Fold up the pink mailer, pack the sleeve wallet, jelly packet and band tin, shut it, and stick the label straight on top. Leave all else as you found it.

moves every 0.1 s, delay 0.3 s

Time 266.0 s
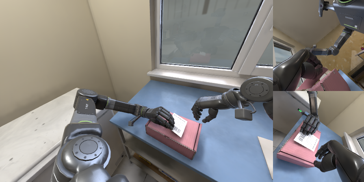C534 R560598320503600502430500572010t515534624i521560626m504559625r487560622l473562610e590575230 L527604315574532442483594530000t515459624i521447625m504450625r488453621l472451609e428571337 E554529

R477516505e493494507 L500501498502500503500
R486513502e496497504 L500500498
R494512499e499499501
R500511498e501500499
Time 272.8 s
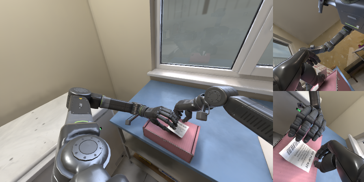C534 R546609329502600502430500572010t515534624i521559625m504559625r487560622l473562610e585564238 L526600311572541443472591530042t515482624i521425625m504425625r488424621l472422609e422566334 E554529

L499502500i500505500m500505500r500504500l500504500
Rt499492503i500504502m500503501 L499501500i500505500m500505500r500504500l500505500
Ri500505502 L498501500i500505500m500505500r500504500l500505500
Ri500506502 L498502500i500505500m500505500r500504500l500505500
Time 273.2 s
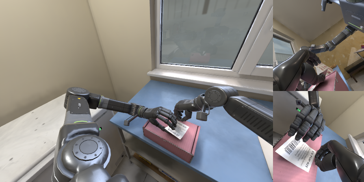C534 R546609329502600503430500572000t516543621i521556624m504557624r487560622l473562610e585565238 L525600311571541443468591526037t515482625i521430625m504430625r488428621l472426609e421565333 E554529

Rt500496501 L498502500i500505500m500505500r500504500l500505500
Rt500496501i500505501 L499502500i500506500m500505500r500504500l500506500
Ri500506501 L499501500i500506500m500505500r500504500l500506500
Rt500496501 L499501500i500506500m500506500r500504500l500506500
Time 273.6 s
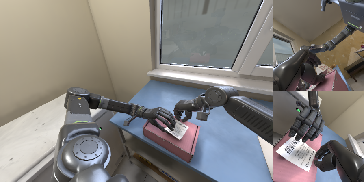C534 R546609329502600503430500572006t515537624i521557625m504559625r487560622l473562610e585565238 L525602311572541443468591526030t515482625i521436626m504436626r488433621l472433609e421566334 E554529

Rt500496501 L498501500i500506500m500506500r500504500l500506500
Rt500495501 L498501500i500506500m500506500r500504500l500506500
L499501500i500505500m500506500r500504500l501506500
Ri501504501 L500502500t500489499i500503499m500501499r500508500
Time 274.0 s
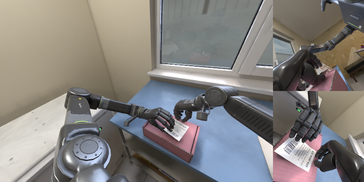C534 R546609329502600503430500572009t515536624i521560625m504560625r487560622l473562610e585565238 L524603311572541443468591526024t515482625i521444626m504443626r488438621l472440610e421566334 E554529

L499502499t500492499m500502499r500501500
Rt499495501i501503501 L499501499t500490500m500501500r500504500
Lt500492500r500504500
Lt500493500
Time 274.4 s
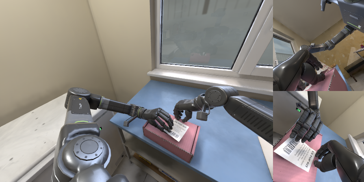C534 R546609329502600503430500572010t515535624i521560625m504560625r487560622l473562610e585564238 L524604312572541443468591526013t515477625i521451625m504448625r488445621l473447610e421566334 E554529

Ri500502501 Lt500492500
Lt500493500
Lt500495500
L501498499499500500500t501495498i500502499m500502499r500504500l500504500
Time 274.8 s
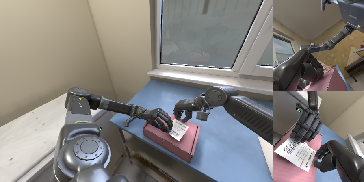C534 R546609329502600503430500572011t515534624i521561625m504560625r487560622l473562610e585564238 L524604312571541443468591526002t515468625i520453624m504450625r488449621l473447610e421566334 E554529

L501496499498499499500t501491497i500505498m500503499
Rt499498500 L502494500498499499500t502486495i500507497m500503498
Ri500501500 L501494501498500499500i500505498
L501493501497500499500t502484495i499505498m500502499r500501499
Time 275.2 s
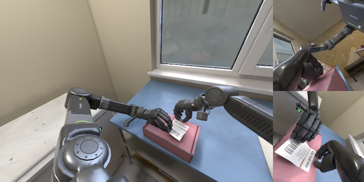C534 R546609329502600503430500572012t515533625i521560626m504560625r487560622l473562610e585564237 L524604312572541443468591525000t514466625i520454624m504451625r488451622l473449610e421566334 E554529

Rt500499500 L502494501497499499500r500502499
Rt500500501 L502494500498499499500t502486496i499506498
L502494501498500499500i499507497
Rt500501500 L501494501498500498500
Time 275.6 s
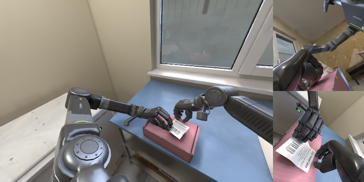C534 R546609329502600503430499572013t514532624i521561626m504560625r487560622l473562610e585565238 L525602313573537442469593521000t515465624i521454624m504452624r488452621l473451610e422566334 E554529

Ri500499500 L502494501
L502494501499500498500
Ri500498500 L502494501499500498500
Rt501501500 L502494501499500498500
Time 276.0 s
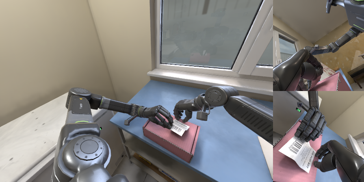C534 R546609329502600503430500572012t515533625i521561626m504560625r487560622l473562610e585564238 L525599314574534442471594518000t515464624i520453625m504453624r488453621l473451610e422567334 E554529

Rt501502500 L502494501499500498500
L501494501499500498500
L501494501499500498500
Rt501503499i499498499 L501493500499500498500
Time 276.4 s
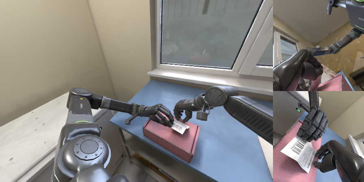C534 R546609329502600503430500572012t515532625i521560626m504560625r487560622l473562610e585564238 L526597314574531441474595517000t515464624i520453625m504453624r488453621l473451610e423567334 E554529

L501493500499500497500
L500493500499500497500
L500494500499500497500i500509496
Ri501501500 L500494499499501497500
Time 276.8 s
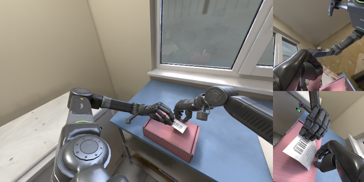C534 R546609329502600503430500572011t515533625i521559625m504560625r487560622l473562610e585564238 L527595315575528441476596516000t515464624i520453625m504453624r488453621l473451610e423567335 E554529

L500494499499501497500
Rt501502500 L500494499500500498500
L500496499
hold
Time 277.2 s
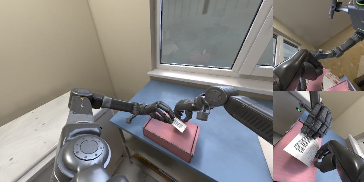C534 R546609329503600502430500572010t515534624i521559625m504560625r487560622l473562610e585564238 L527593315576524440481597514000t515464624i522453624m504452624r487453621l473451610e423568335 E554529

hold
R504496497 L497500496502497498500
R510491494 L494501494504493496500
R515486489500501500500t500501500 L491502492505491495500
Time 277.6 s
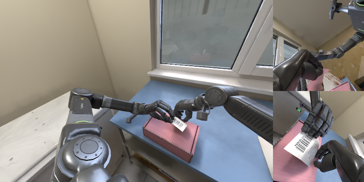C534 R546609329503600502430500572010t515534625i521559625m504560625r487560622l473562610e585564238 L527592316577523440482597514000t515464625i522453624m504453624r487453621l473451610e423568335 E554529

R518485484t499499500e514489486 L492502492505491495500
R521486479e518489481 L495501494
R525487476e520492478 L498500497501498499500
R527488475e519496477
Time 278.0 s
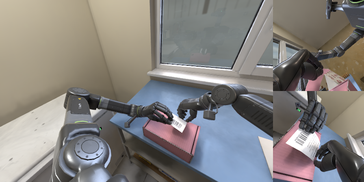C534 R550605326503600502431500572009t516536624i521559625m504560625r487560622l473562610e587563235 L524592314583522449486597518000t515464625i522453624m504453624r487453621l473451610e421566333 E554529

R524488477e516496479
R514492484
R505497493
R500499498500500500500
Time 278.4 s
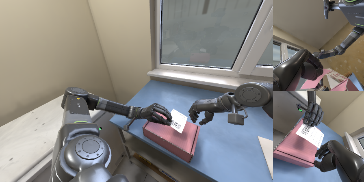C534 R561601317503600503431500572010t515534624i521559625m504560625r487560622l473562610e595560226 L524593313585521452487597519000t515464625i522453624m504453624r487453621l473451610e419565333 E554529

R500499499
Lt501487496i498510496m501503499r501502499
R495498501 L500503498501500501500
R486495505 L500511498501499504500
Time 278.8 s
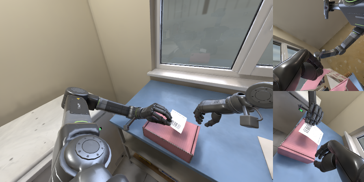C534 R563599314503600502431500572010t515534624i521559625m504560625r487560622l473562610e598559223 L524593313585521452487597519000t515464625i522453624m504453624r487453621l473451610e419565333 E554529

R478494509 L500517499501499507500
R476496511 L499516499500499508500
R475499511 L499514498500499507500
R475501511 L500512497501499506500
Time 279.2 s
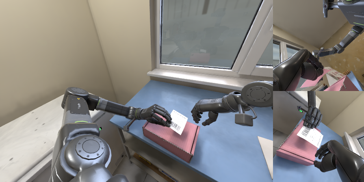C534 R560598316503600502431500572010t515534624i521559625m504560625r487560622l473562610e597559224 L524596313585524453483597520000t515465625i523454624m505453624r488453621l473451610e419565333 E554529

R476504510e486499515 L500509497501499505500
R477509509e487501514 L500505498
R480512507e489504512
R483514505e491507509
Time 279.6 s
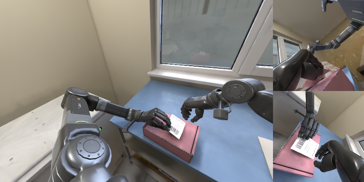C534 R550599321503600502431500572010t515534624i521559625m504560625r487560622l473562610e592558230 L524603313583533454474594520000t515465625i523455624m505453624r488453621l473451610e419565332 E554529

R488513503e493506506
R494511500
R498510498
R499510497
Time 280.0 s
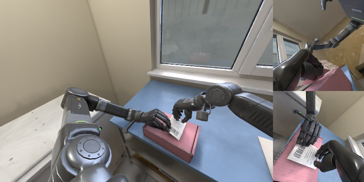C534 R542604324503600502431500572010t515534624i521559625m504560625r487560622l473562610e588559235 L524604313582534454472594520000t515465625i523455624m505453624r488453621l473451610e419565332 E554529

R501508499
R503504502
R504501503
R503501502
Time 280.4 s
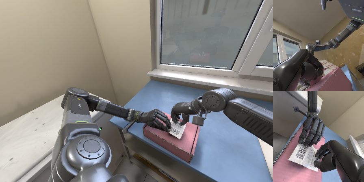C534 R541609324503600502431500572010t515534624i521559625m504560625r487560622l473562610e587562235 L524604313582534454472594520000t515465625i523454624m505453624r488453621l473451610e419565333 E554529

hold
Rt498499500i499501501
hold
Lt501489497i497507497m500501500r500501500
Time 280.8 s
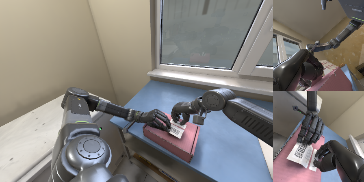C534 R542609326502600502431500573009t516535624i521559625m504560625r487560622l473562610e587563236 L524604313582534454472594520000t515465625i523455624m505453624r488453621l473451610e419565333 E554529

Rt498499500 Lt500496499i499502499r500501500
Lt500501500i501500500m500499500r500499500
Lt500501500i501498501m500498500r500498500l500498500
Lt500501500i501497501m500497500r500497500l500497500
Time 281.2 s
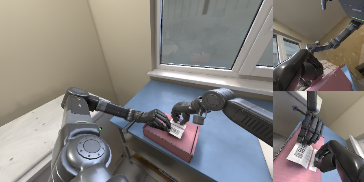C534 R542609326502600502431500572010t515534624i521558625m504560625r487560622l473562610e587563236 L524604313582534454472594520000t515465625i522454624m505453624r488453621l473451610e420565333 E554529

Ri501503500 Lt500502500i501497501m500497500r500497500l500496500
Lt500505499i501493500m500492500r500493500l500493500
Rt500500501i501503501 Lt500511499i500488500m500486501r500487501l500485500
Lt500514499i500484501m500486501r500483501l500488500
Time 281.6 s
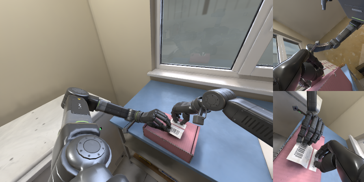C534 R542609326502600502431500572010t514534624i521558625m504560625r487560622l473562610e587563236 L524604313582534454472594520000t515467625i523453625m505451624r488451621l473449609e419565333 E554529

Rt500499501i500502501 Lt499512499i499486501m499489501r500488500
R500502499t500498500 Lt499508499i498491500l500494500
Lt499504499i498496500
Ri500501500 Lt499501500
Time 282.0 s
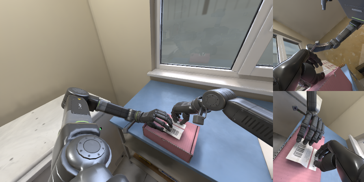C534 R542609326502600503431500573009t515535625i522560626m504560625r487560622l473562610e586563236 L524604313582534454472594520026t516479624i524439625m505437625r488436622l473435609e419565333 E554529

Lt499500500i499500500
Lt499499501
Rt500498500i500501500
Lt499498501
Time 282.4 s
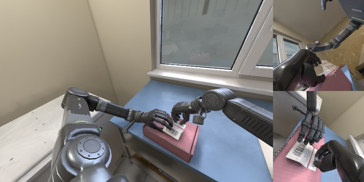C534 R542609326502600503431500573010t515534624i521560625m504560625r487560622l473562610e587563236 L524604313582534454472594520035t515482623i522433625m504433626r488433621l473430610e419565333 E554529

hold
Ri499500501 Lt500497500
Rt500502500i500499500m500499500
Rt501507498i500497499m500498499 L501498498t500498500
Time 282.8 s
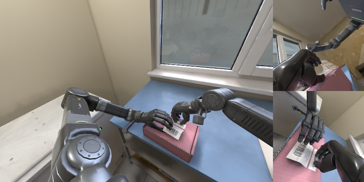C534 R542609326502600502431500573011t515534624i521560625m504560625r487560622l473562610e587563236 L524604313582534454472594520033t514481624i521433625m504433626r488433621l473430610e419565333 E554529

Rt501511497i500495498m500497499 L501496496t500498500
Rt501508498i500496499 L502494495t501498500
Rt499494502i500502501m500502501 L502494494
Ri500505502 L501495495
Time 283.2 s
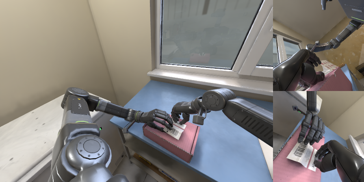C534 R542609326502600503431500572005t516538623i521559625m504558625r487560622l473562610e587563236 L524604313582534454472594520031t514479624i521433625m504433626r488433621l473430610e419565333 E554529

Ri500506502
Rt500494502i500506502m499502501
R500499499500500500500t500495501
Rt500495501
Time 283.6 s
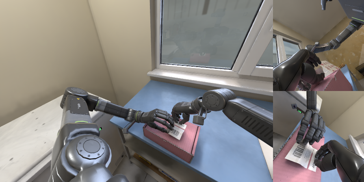C534 R542609326502600503431500573005t515538623i521557625m504559625r487560622l473562610e587563236 L524602311582534454472594520030t515477624i521433625m504433626r488433621l473430610e419565332 E554529

Ri500504501 Lt500501500
hold
Rm501500500
hold
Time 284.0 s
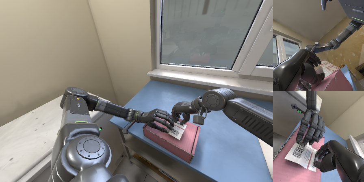C534 R542609326502600502431500573011t515533625i521559626m503560626r487560622l473562610e587563236 L524602311582534454472594520029t515477624i521433625m504433626r488433621l473430610e419565332 E554529

R499501499i501503500
R499503500 L501498499
Rt499500500
R499504499t500501500
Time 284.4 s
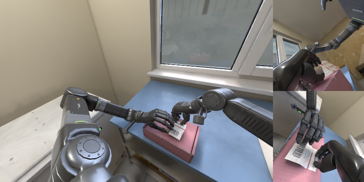C534 R542609326502600503431500573012t515533625i521560626m504560626r487560622l473562610e587563236 L524602311582534454472594520030t515478624i521433625m504433626r488433621l473430610e419565332 E554529

Rt500502500i500500501
Rt500503500
hold
Rt500504499i499500500 L500499498
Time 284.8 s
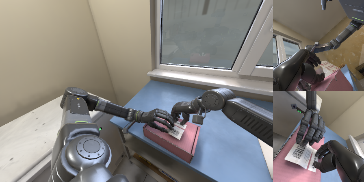C534 R542609326502600503431500573014t515531625i522562625m504560626r487560622l473562610e586563237 L525602311582534454472594520031t515479624i521433625m504433626r488433621l473430610e419565333 E554529

Rt500505499 L499499497
Ri500499500 L498499496t501499501
Rt501505499 L498499496
Ri500499500 L498499496
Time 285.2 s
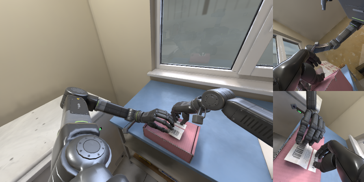C534 R542609326502600502431500573014t514531625i521561626m504560626r487560622l473562610e586563237 L524602311582534454472594520031t515479624i521433625m504433626r488433621l473430610e419565333 E554529

Rt501504499
Ri500501499
hold
Rt500498500 Lt503498499
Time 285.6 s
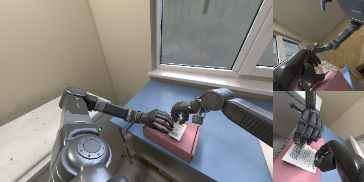C534 R541609326502600503431499573008t515536624i521559626m504560626r487560622l473562610e586563236 L524602310582534455472594520032t514479625i521433625m504433626r488433621l473430610e418564332 E554529

Rm499499500
Rt500497501i500500501
R502504498t500496501
Ri500500501 Lt504499500
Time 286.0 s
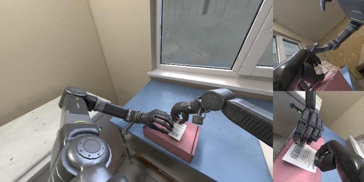C534 R541609326502600503431499573008t515537624i521560625m504560625r487560622l473562610e586563236 L523602310582534454472594520031t514479625i521433625m504433626r488433621l473430610e418564332 E554529

Rt500496501
Rt500496501 Lt504498500
hold
Rt500496501
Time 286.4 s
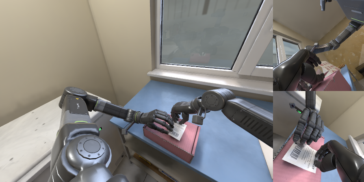C534 R541609326502600503431499572008t515536624i521559625m503559625r487560622l473562610e586563236 L524602310582534454472594520031t514479624i521433625m504433626r488433621l473430610e418564332 E554529

hold
L499499497
Rt500495501 L498499496
Ri500501500 L497499495
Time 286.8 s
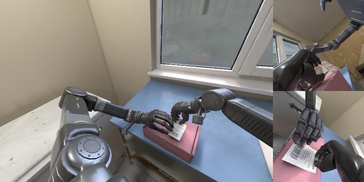C534 R541609326502600503431499573008t515535624i521559625m503559625r487560622l473562610e586563236 L524602310582534454472594520031t515479625i521433625m504433626r488433621l473430610e418564332 E554529

L496499494t504497500
L495498494
Rm501501500 L495498494t506496500
Rt498495501 L495498495
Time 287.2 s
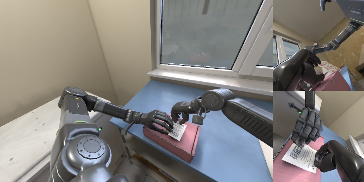C534 R541609326501600503431499573009t515535624i521559625m503559625r487560622l473562610e586563236 L523602309582534455472594520032t513480625i521433625m504433626r488433621l473430610e418564331 E554529

L496499495t507495500
Ri500502501
Rt496495502 L498498497t508495499
hold
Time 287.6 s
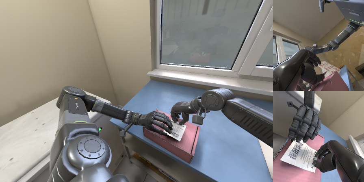C534 R541609326502600503431499572010t517534624i521559625m504560625r487560622l473562610e586563236 L521602308582534455472594520032t513480625i521433625m504433626r488433621l473430610e417563331 E554529

hold
Rt495495501i500502500
L498499498500500501500t500499500
Rt495495500 L498500498t496500500
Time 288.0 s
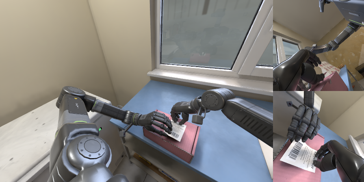C534 R541609326502600502431499573010t517534625i521559626m504560625r487560622l473562610e586563237 L521602307582534454472594520031t514479625i521433625m504433626r488433621l473430610e417563331 E554529

Ri500499500 L498500497t495499500
Rt495495500 L498500497t497498500
R503505499 L498500496
Ri500499500 L498500496
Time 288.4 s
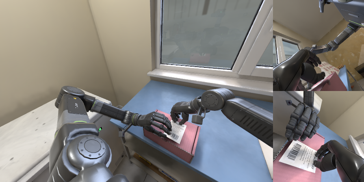C534 R541609326502600502431500573011t516534625i521561626m504560625r487560622l473562610e586563237 L520602306582534454472594520028t517476624i521433625m504433626r488433621l473430610e416562331 E554529

L497500496
Rt497497501 L497499497
L498499497
Rt497498501
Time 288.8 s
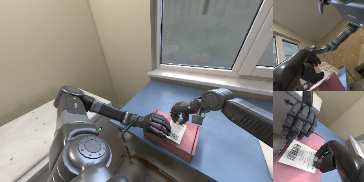C534 R541609326502600503431499573012t514533624i521560626m504560625r487560622l473562610e586563237 L519602305582534454472594520026t515474624i521433625m504433626r488433621l473430610e416561330 E554529

hold
Rt498498500i500498499
hold
hold
Ri500501500
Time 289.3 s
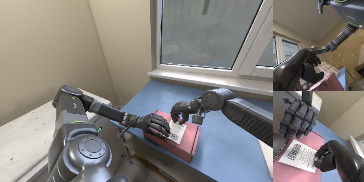C534 R541609326502600503431499573011t514534625i521560626m504560625r487560622l473562610e586563237 L518602304582534454472594520026t515474624i521433625m504433626r488433621l473430610e415561330 E554529

L502500500
hold
Rt498497501
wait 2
R500504495500499499500 L483491509502501502500t500504500i500496500m500496500r499495500l500496500
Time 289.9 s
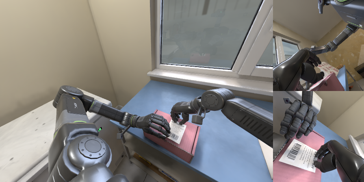C534 R541609326502600502431500573010t514534624i521559625m504560625r487560622l473562610e586563237 L518602304582534454472594520026t515474624i521433625m504433626r488433621l473430610e415561330 E554529

R498504491t499497501 L465484519505503505500t500503500i500497500m500497500r499496500l500497500
R496503488 L457479525507503506500t500508500i500492500m500492500r500492500l500492500
R494503487i500501501 L459478527506503506500t500512500i500488500m500488500r500489500l500490500
R493503487t503495501 L464478530506503506500t500514500i500486500m500486500r500486500l500488500
R493504488t504496501 L468477534506502506500e488483482
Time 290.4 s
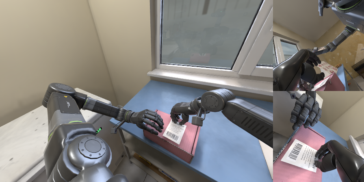C534 R541609324503600503431500572009t511535624i521559625m504560625r487560622l473562610e587563236 L509598309579540454468592525032t515477624i521430625m504430626r487429622l473427610e411555326 E554529

R493504488t505497501 L470476536506502506500
R492504488 L473477535506501506500r500499500l500497500
R492504487t504499500 L483485522504501504500
R492505487
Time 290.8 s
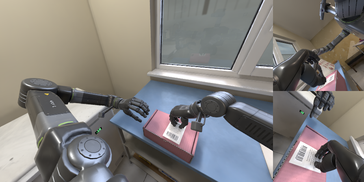C534 R538609320503600503431500572012t512532625i521559625m504560625r487560622l473562610e589562234 L494590323574550456462586534061t515491624i521415625m504415626r487414622l473414610e404544316 E554529

Rt505500500
Ri501502500
hold
Rt502500500
